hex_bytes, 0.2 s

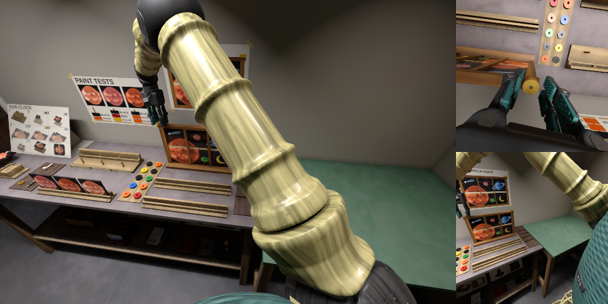R -335 398 782, 0 100 0, -95 0 31, 40. Base. Head -38 37. Camera 661, 0 60 80, 100 0 0

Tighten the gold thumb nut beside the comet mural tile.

7FE7FA7FF8007F72C0A51800800800800800
